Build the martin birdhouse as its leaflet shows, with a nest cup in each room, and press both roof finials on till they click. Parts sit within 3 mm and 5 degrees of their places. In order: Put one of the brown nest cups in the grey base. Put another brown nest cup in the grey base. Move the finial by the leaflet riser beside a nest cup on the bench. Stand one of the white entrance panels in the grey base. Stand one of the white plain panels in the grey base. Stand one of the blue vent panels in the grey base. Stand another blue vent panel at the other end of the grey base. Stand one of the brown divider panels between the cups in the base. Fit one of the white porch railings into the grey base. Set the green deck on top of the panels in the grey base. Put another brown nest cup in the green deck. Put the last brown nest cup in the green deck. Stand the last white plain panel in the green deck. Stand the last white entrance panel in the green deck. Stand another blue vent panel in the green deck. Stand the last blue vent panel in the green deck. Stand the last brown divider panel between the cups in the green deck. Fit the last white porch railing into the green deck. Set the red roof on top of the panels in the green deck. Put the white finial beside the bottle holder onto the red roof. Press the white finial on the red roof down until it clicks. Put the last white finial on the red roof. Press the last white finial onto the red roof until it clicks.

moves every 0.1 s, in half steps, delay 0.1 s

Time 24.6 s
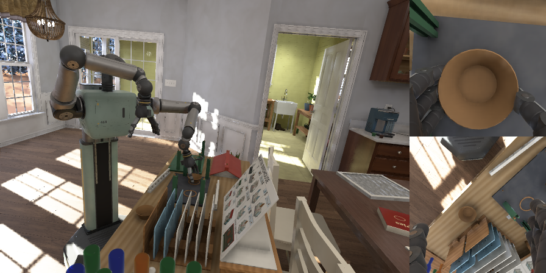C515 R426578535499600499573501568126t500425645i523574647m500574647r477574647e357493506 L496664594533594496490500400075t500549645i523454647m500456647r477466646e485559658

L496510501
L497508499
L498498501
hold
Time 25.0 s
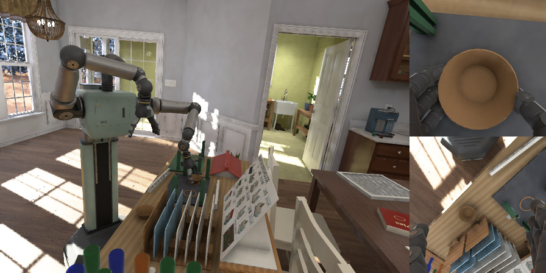C515 R426578535500600499573501568126t500425645i523574647m500574647r477574647e357493506 L496666594533594497490500400075t500549645i523455647m500456647r477466646e485560658

hold
L497498499
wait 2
Li500512499m500511499r500501500
Lt500494500i500506500m500505500
Lt500501500i500500501m500500501r500499500
Li500499500m500499500
Lr500499500
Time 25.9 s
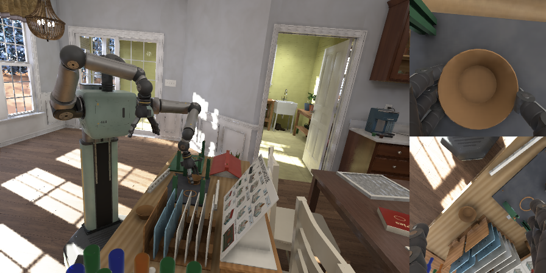C515 R426578535499600499573501568126t500425645i523574647m500574647r477574647e357493506 L496666594533594497490500400079t500551645i523452647m500454647r477465646e485560658

Lt500501500i500500499m500499500r500498500
Lt500501500i500499500m500499500r500498500
Lt500505500i500495500m500495500r500493500
Lt500510500i500491500m500492500r500484500
Lt500511500i500489500m500489500r500476499
Lt500512500i500489500m500489500r500473498
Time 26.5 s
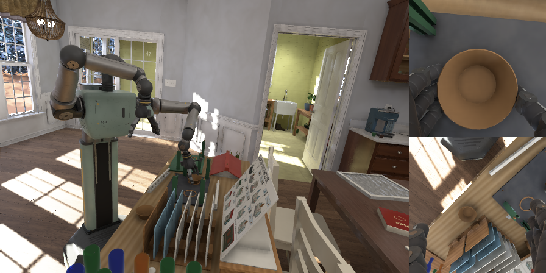C515 R426578535500600499573501568126t500425645i523574647m500574647r477574647e357493506 L496666594533594496490500400091t500557645i523446647m500448647r477456646e485560658

Lt500507500i500494500r500475497
Lt500503500i500498500m500496499r500492500
Lt500498500r500503502
hold
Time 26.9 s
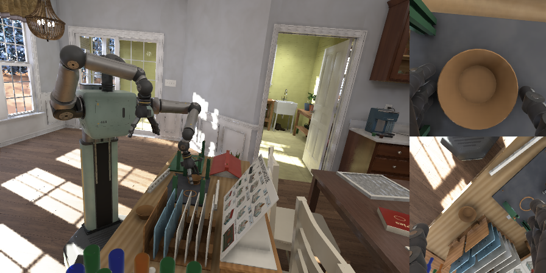C515 R426578535499600499573501568126t500425645i523574647m500574647r477574647e357493506 L496666594533594496490500400107t500564645i523439647m500440647r477432645e485560658

Lr500505501
Lr500503500
hold
hold
L498470501
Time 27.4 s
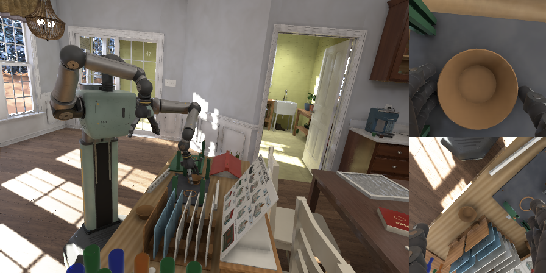C515 R426578535499600499573501568126t500425645i523574647m500574647r477574647e357493506 L496666594533594496490500400106t500562645i523439647m500439646r477439646e485560658

L500440496
L506424470500504500500
L517424443502508499500
L532436420502512499500
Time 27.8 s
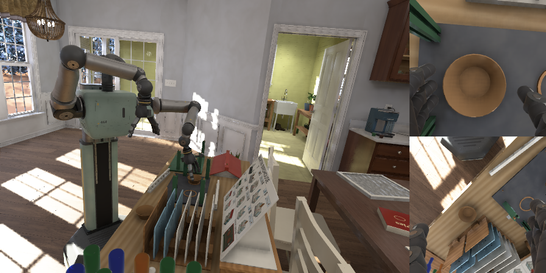C515 R426578536500600499573501568126t500425645i523574647m500574647r477574647e357493506 L497653590533594495488499401106t500562645i523439647m500439646r477439646e486555656

L547452406502514499500e519470425
L561466405502514499500
L572474412500514500500
L582482423500516500500
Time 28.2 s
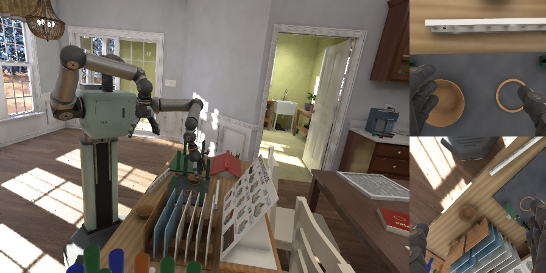C515 R426578535499600500573501568126t500425645i523574647m500574647r477574647e357493506 L509644570532594493478500402106t500562645i523439647m500439646r477439646e489550640

L592488432499516498500
L600498446499516498500e503498445
L606502459499516498500
L612508474499514498500
